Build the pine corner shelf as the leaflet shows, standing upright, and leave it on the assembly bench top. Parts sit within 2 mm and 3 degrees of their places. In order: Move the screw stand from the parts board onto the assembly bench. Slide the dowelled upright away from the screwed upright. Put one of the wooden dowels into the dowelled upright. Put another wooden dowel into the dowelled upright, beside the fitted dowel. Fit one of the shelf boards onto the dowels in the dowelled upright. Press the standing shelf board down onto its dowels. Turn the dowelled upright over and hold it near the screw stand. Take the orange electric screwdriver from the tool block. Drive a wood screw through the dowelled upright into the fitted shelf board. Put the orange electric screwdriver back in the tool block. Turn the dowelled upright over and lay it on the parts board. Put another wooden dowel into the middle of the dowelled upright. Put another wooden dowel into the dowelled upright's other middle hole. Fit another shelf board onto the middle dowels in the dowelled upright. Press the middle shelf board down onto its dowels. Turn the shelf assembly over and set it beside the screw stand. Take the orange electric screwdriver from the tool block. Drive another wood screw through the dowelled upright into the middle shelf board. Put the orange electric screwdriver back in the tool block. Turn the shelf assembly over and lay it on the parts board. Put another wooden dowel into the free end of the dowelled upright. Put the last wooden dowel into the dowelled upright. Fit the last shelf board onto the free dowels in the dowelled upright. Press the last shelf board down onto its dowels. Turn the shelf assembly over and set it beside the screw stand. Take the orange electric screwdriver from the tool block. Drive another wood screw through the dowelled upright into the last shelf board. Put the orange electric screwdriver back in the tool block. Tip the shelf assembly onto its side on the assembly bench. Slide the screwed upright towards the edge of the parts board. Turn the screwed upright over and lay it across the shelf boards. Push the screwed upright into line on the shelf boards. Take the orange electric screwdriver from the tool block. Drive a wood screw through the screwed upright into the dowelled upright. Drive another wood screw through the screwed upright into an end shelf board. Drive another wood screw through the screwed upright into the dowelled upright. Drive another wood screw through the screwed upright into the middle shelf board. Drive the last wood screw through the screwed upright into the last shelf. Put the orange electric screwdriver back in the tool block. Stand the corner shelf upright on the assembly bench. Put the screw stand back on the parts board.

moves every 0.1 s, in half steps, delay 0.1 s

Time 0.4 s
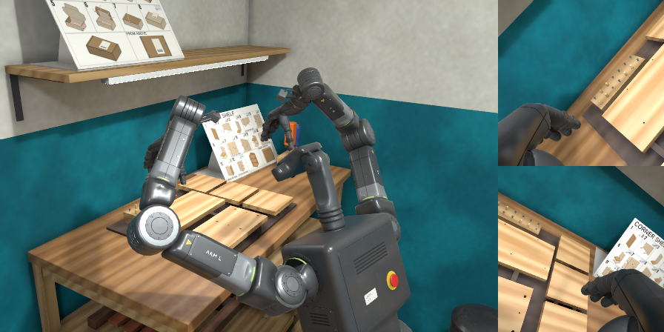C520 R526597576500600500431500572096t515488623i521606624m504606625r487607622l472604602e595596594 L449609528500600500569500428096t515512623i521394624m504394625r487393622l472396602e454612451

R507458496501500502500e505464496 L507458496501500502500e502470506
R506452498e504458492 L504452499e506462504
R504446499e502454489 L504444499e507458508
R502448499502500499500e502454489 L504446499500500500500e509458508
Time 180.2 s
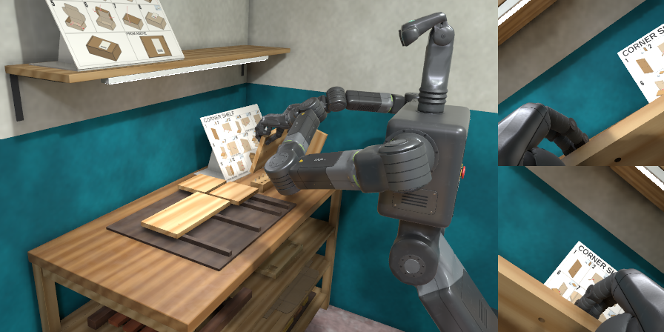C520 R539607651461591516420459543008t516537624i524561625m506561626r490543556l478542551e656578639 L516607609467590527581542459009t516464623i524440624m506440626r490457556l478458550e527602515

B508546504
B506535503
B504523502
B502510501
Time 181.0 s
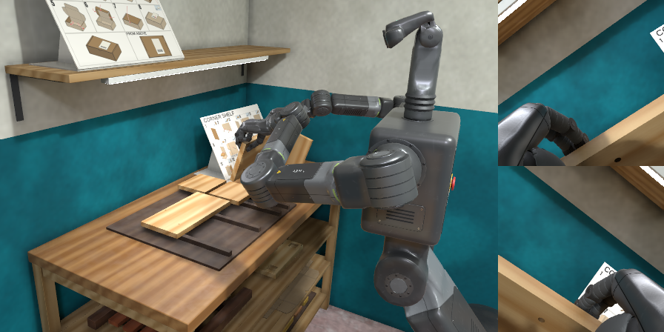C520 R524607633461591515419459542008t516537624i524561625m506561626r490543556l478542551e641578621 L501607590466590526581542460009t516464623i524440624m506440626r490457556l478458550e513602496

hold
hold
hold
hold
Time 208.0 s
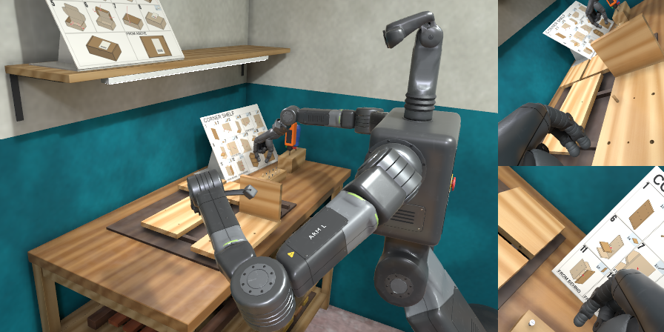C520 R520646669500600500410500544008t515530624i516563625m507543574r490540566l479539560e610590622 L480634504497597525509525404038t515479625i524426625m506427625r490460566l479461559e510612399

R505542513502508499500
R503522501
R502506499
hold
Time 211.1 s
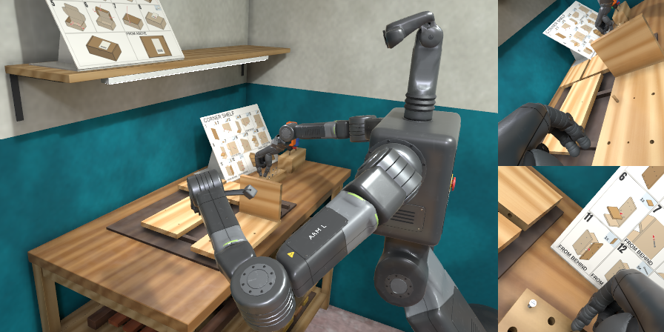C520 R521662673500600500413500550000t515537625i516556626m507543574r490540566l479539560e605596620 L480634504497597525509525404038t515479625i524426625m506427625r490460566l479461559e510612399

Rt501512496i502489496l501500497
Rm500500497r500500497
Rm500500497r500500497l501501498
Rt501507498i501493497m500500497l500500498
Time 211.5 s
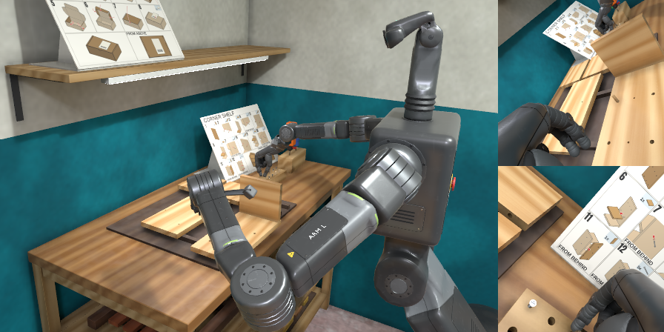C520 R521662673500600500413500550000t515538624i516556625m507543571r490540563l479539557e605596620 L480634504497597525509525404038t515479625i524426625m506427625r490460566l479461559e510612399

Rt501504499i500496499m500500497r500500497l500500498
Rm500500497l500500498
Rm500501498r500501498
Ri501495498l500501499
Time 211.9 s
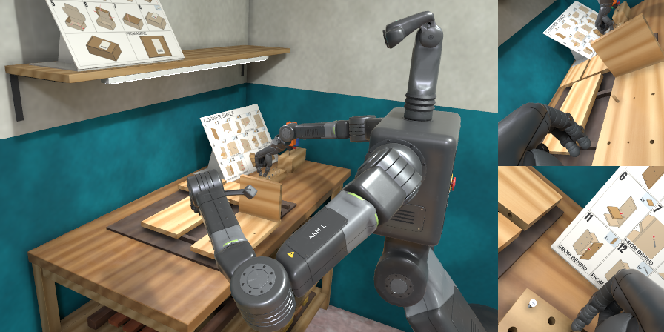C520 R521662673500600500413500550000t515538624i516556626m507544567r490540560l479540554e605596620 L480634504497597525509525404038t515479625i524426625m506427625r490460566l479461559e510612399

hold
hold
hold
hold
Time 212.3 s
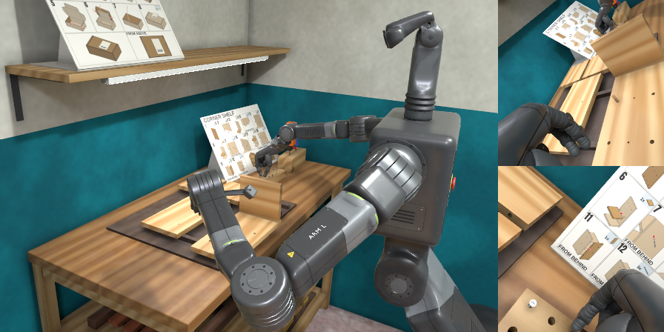C520 R521662673500600500413500550000t515538624i516556625m507544566r490541559l479541553e605596620 L480634504497597525509525404038t515479625i524426625m506427625r490460566l479461559e510612399

hold
hold
hold
R501470497
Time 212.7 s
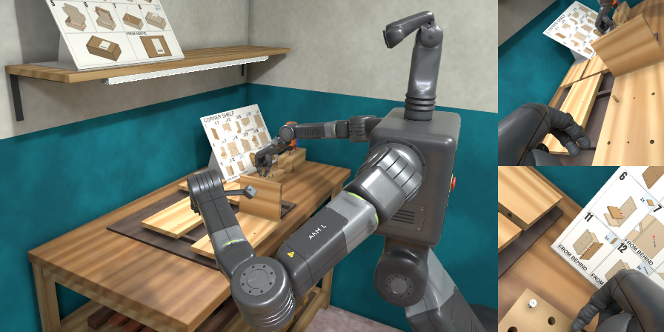C520 R521662673500600500413500550000t515538624i516556625m507544566r490541559l479541553e605596620 L480634504497597525509525404038t515479625i524426625m506427625r490460566l479461559e510612399

R501442496500498500500
R500422481501490502500
R498416463500484500500
R496416440500480500500
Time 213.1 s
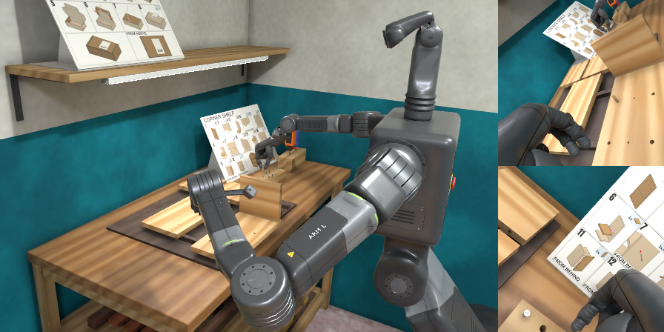C520 R520650671499600500411500546000t515538624i516556625m507544566r490541559l479541553e608592622 L480634504497597525509525404038t515479625i524426625m506427625r490460566l479461559e510612399

R496422425500480500500t502506498i501494498e535464509
R496434415500480500500t502508498i501493498r500501499
R494440409500480500500t501509497i501492497m500500498l500501499
R492446403500480500500t501509497i501491497r499501498
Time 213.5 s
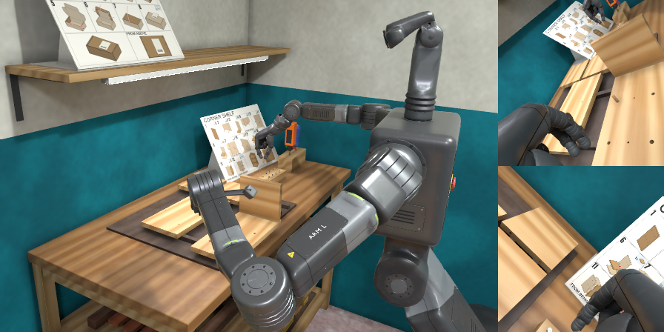C520 R519635655499600500406499533000t516538624i516556625m507544566r490542559l479541553e616586623 L480634504497597525509525404038t515479625i524426625m506427625r490460566l479461559e510612399

R492450401497480499500t501510496i502489496m500500497l500501498
R493454399497480499500t501511496r500501498
R493460399500480500500
R492464397500478500500r500501499
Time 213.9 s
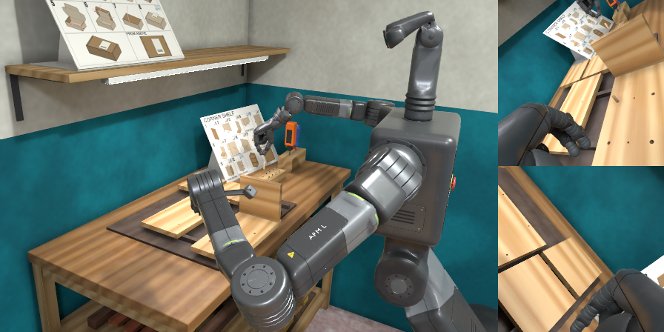C520 R518626635500600500402500519000t516542623i517552624m507545563r490543557l478542551e619583624 L480634504497597525509525404038t515479625i524426625m506427625r490460566l479461559e510612399

R493468399500478500500t499497501i499502501m499499511r500497510l501497508
R496480434t499500501i499499501r500497510
R500492475t499501501i500499501
Ri501497500
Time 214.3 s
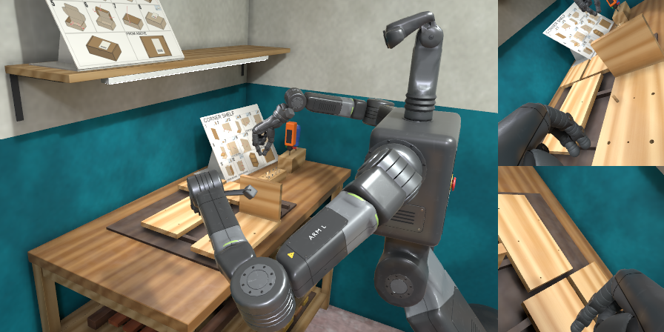C520 R516621619500600501400500508000t515540624i516553626m506543573r490540565l479539558e618582624 L480634504497597525509525404038t515479625i524426625m506427625r490460566l479461559e510612399

hold
R502498499t501507498i501492498m500500499r500500498l500500499
Rt500505498i500494498m501500497r500500497l500500497
Rr500500497
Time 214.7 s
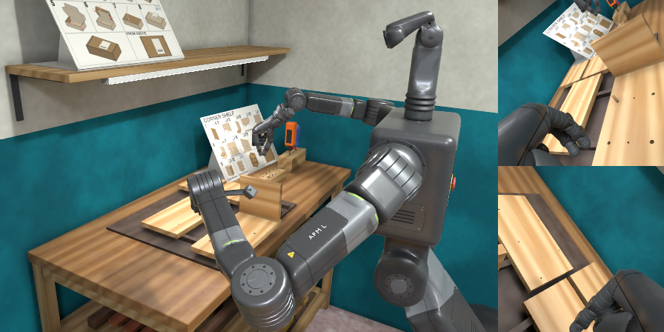C520 R516621619500600500400500508000t515541624i517552626m506543574r490540565l479539559e618582624 L480634504497597525509525404038t515479625i524426625m506427625r490460566l479461559e510612399

Rm500500497r500500497 Lt500504500i499495501m500504498
Rt501505499m500500497r500501498l500501498 Lt500513501i497485502m499517487
Rr500501498 Lt500524500i495475500m499529467
Rm500500498 Lt501528498i493474497m500524458
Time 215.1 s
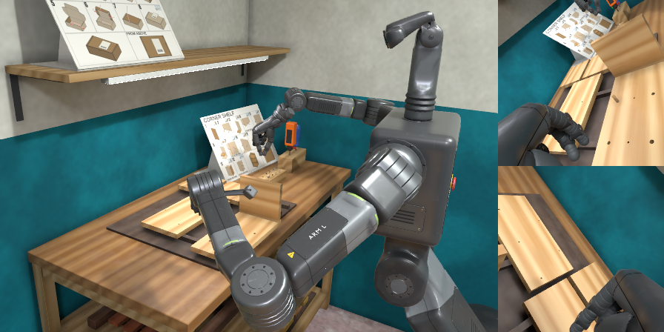C520 R516621619500600500400500508000t515540624i517552626m506544569r490540562l478539556e618582624 L480634504497597525509525404045t515487625i522416627m506438618r490460566l479461559e510612399

Lt501521497i494483496m501512464
hold
Rt500504498 Lt500504499m500500492
Ri501496499
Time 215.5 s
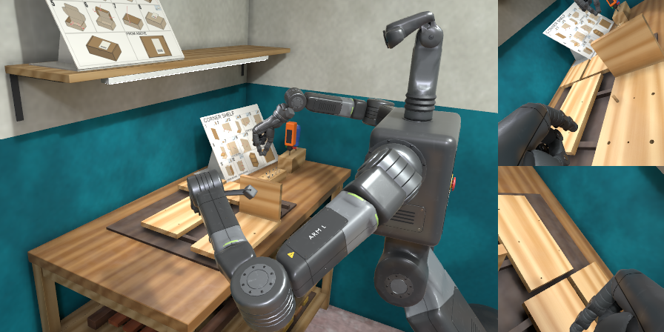C520 R516621619500600500400500508000t515541625i517552626m506544568r490541561l478540555e618582624 L480634504497597525509525404071t515512623i515395624m506457576r490460566l479461559e510612399

hold
hold
hold
hold
R501496497 L502494499t500498501i500502501
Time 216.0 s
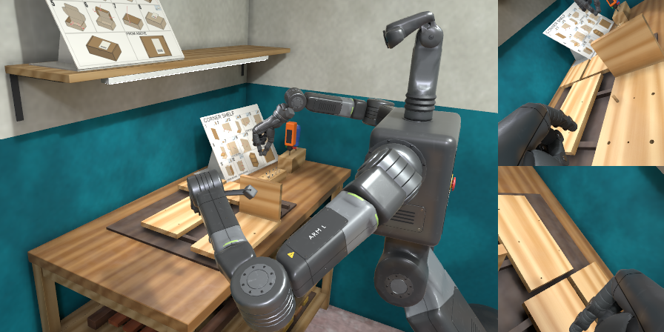C520 R516621619500600500400500508000t515540624i517552626m506544568r490541561l478540555e618582624 L480634504497597525509525404072t515512623i515395623m506457574r490460566l479461559e510612399

R501490497t500502499i500498499m500500501 L500480500500494500500t500488502i500513502
R501482497t500496500i499504500m500500503r500500502l500500502 L501464504497488499500t500484501i500518497
R501476497501500504500t500490500i498511500m500500505l501499504 L499458515494478500500t500486499
R503476497502502506500t500490500i498512500m500500505 L496462531493470498500t500491494i500511488
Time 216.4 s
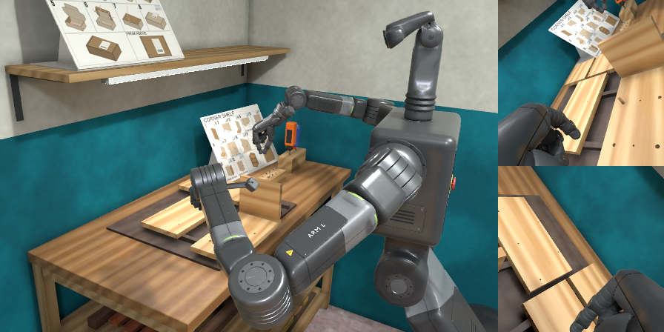C520 R516618618499600500400499508000t515539624i516553626m506543570r490541562l478540556e618582624 L479629505496597524514524404051t515499625i515411624m506457574r490460566l479461559e509611400

R507476496501504508500i499509500m500500502r500500502 L494472544493466498500t500491488i501511485
R508476491501504510500m500500501r500500502l500500501 L493482553491464499500t501489484i501511488
R508476487502502512500l500500501 L492492556491462499500t501490487i501510494
R509476482503502514500m500500501r500500502 L490500556491462499500t501488493i501509499
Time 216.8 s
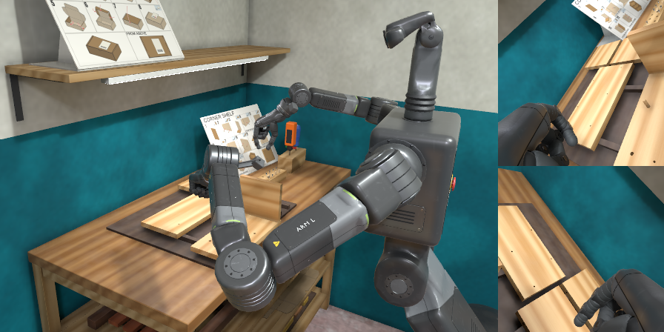C520 R517614617493600502401493510009t514530624i515563626m506544574r490541564l479539559e621581624 L478625514493598516538518409031t516486611i516424608m506457574r490460566l479461559e502612411

R512478479503504514500 L490504556491462499500t500490498i501511500
R512480475503504514500 L489506554493464498500t501489499i501505500
R514480472501504515500 L489508554493464498500t501492500i501504500
R514482472500504513500 L491510554491464499500i500502500
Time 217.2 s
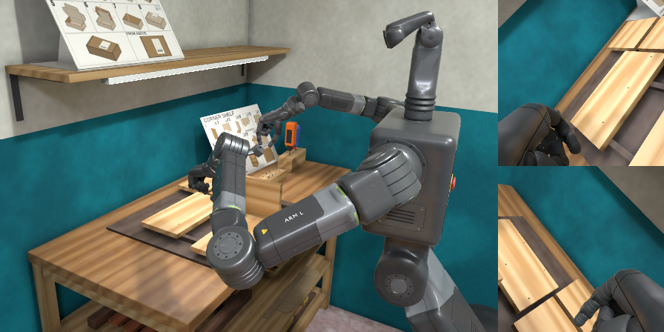C520 R519610613483598504402482512009t515529624i515564626m506544575r490541566l479539560e626580624 L475626526491599508561512422013t517474607i518434608m506457574r490460566l479461559e498614429

R514484472502504512500 L491512554492462501500t500500498i501509496m500500499r500500499l500500499
R513484470503504514500t501501500 L490512552492464501500t500504500i500501500m500500501r500500501l501500500
R513484470503504514500 L490512552491464499500t500499500m500500501r500500501
R513486470502504512500t500501500 L491514554491462499500t501491497i501507497m500500499r500500499l500500499
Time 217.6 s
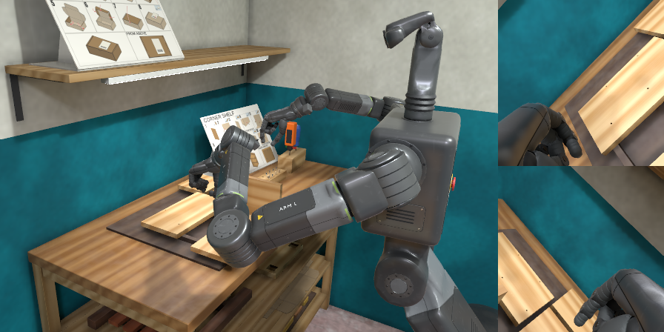C520 R521607608473596506405473515009t515530624i515564626m506544575r490541566l479539560e631580623 L473629537491600499580507441010t517473606i518439607m506457574r490460566l479461559e497614448

R512488473502502512500 L490514552494464500500t500499500i500499500m500499500r500500499l500500501
R511488475502502512500 L488514553494464500500t500500501r500500499
R509488476501502510500 L488512553491464499500m500500501r500500501l500500501
R509490478501502508500 L488512553491464499500t500501501
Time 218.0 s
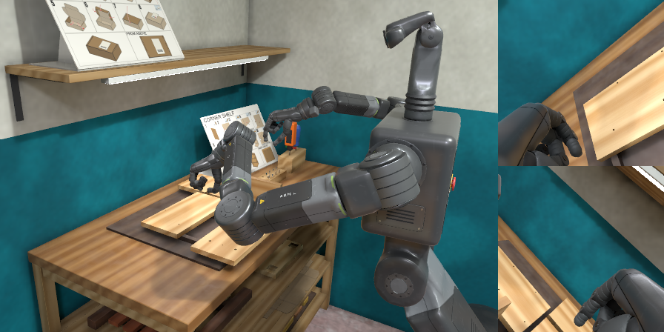C520 R523604603465593508408464517008t515530624i515564626m506544575r490541566l479539560e635580623 L470632549494599491593503464008t518469606i518438607m506456574r490460565l479461560e499611466

R509490482501502508500 L491512548493466498500
R509490482501502508500 L492510545494468500500e527458578
R507492483500502506500 L493506536494474500500e521452562
R504492486502502506500 L492500526496482501500e519460550
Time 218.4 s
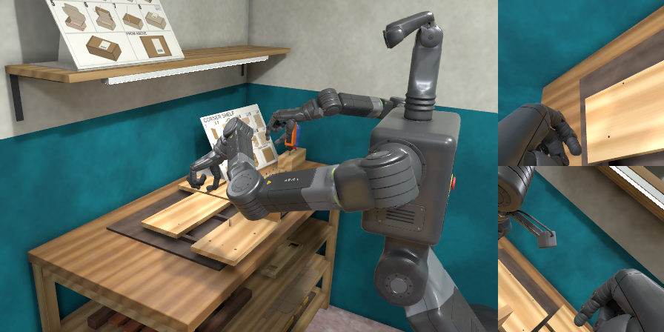C520 R524603599460591509411459518008t515530624i515564626m506544575r490541566l479539560e637580622 L468635559498599484599500487008t518470607i518437607m506457574r490460566l479461560e505605485

R503494490 L496500512500490500500e512480528
hold
hold
hold
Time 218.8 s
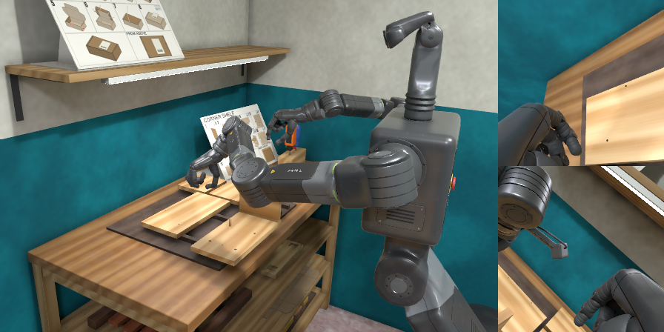C520 R525602598458590509411457518008t515530624i515564626m506544575r490541566l479539560e637580622 L468635562499598483600500494008t518470607i518437607m506457574r490460566l479461560e507599491

hold
B501494498
B502484494
B504472490
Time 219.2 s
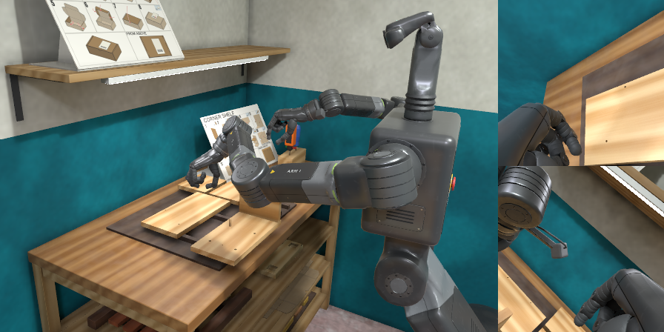C520 R525602599458590510411457518008t515530624i515564626m506544575r490541566l479539560e638580623 L468635563499599483600500494008t518470607i518437607m506457574r490460566l479461560e508600492

R504500507498500501500 L506498506498500501500 B506462486
R504500507 L504498507 B507453483
B507448481
B507447481
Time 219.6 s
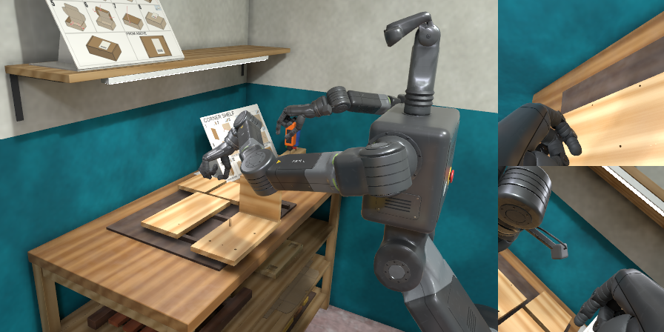C520 R536602619459590511412457523008t515530624i515564626m506544575r490541566l479539560e648580635 L477636586498598483599500489008t518470607i518437607m506457574r490460566l479461560e513599510

B507448481
B506452482
B506457484
B505465487
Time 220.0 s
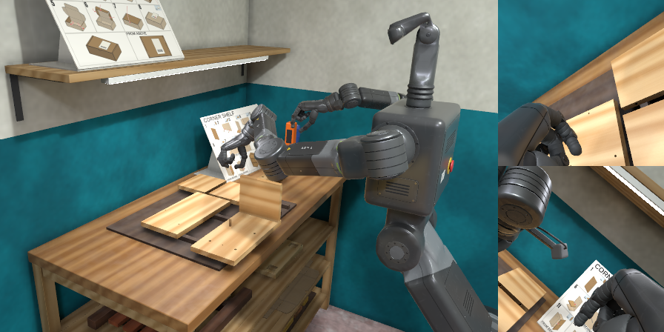C520 R551602644459590513414457527008t515530624i515564626m506544575r490541566l479539560e664580653 L490635613497598482599500484008t518470607i518437607m506457574r490460566l479461560e522599536

B504474491
B502486495
hold
B500500500
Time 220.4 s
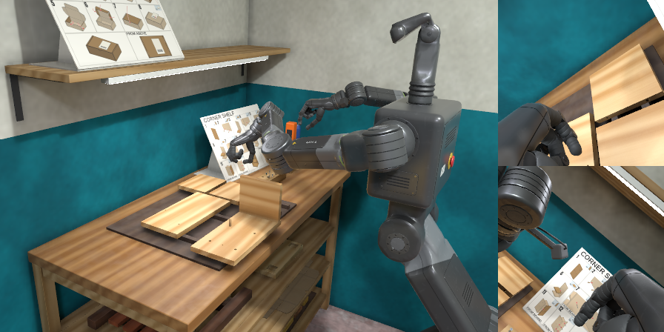C520 R558602654460590514415457529008t515530624i515564626m506544575r490541566l479539560e672580663 L496636625497598482598500481008t518470607i518437607m506457574r490460566l479461560e526600548

B500499500
B500497499
B501496498
B501495498
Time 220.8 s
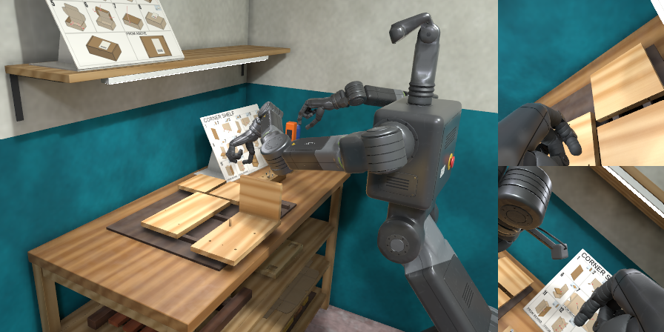C520 R557602653460590514414457529008t515530624i515564626m506544575r490541566l479539560e672580663 L496635624497598483598500481008t518470607i518437607m506457574r490460566l479461560e527599549

B501494498
L497498492 B501493498
B501493497
B501493497
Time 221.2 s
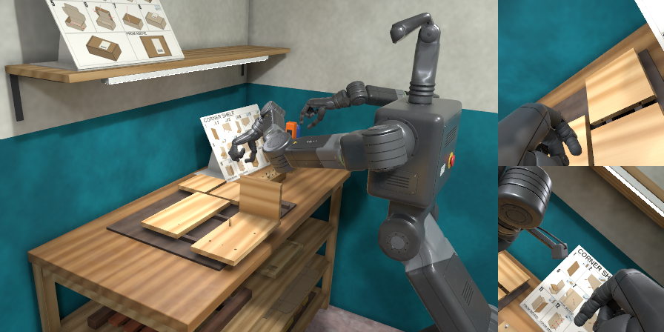C520 R560602657460590515415457530008t515530624i515564626m506544575r490541566l479539560e674580665 L498635628497598483598500481008t518470607i518437607m506457574r490460566l479461560e528599552

B501492497
B501491497
B501490497
B502490496
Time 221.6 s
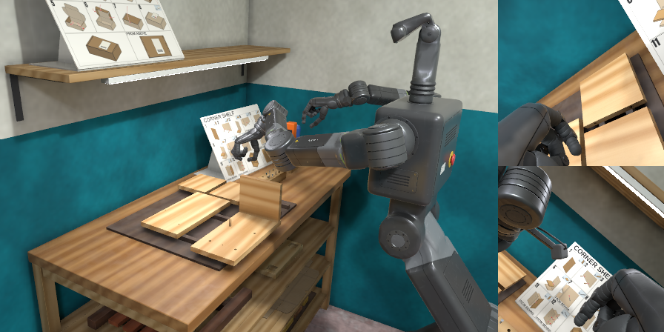C520 R562602660460590515415457531008t515530624i515564626m506544575r490541566l479539560e677580667 L501636632497598483598500480008t518470607i518437607m506457574r490460566l479461560e530599556

B502490496
B502490496
B502489496
B502489496
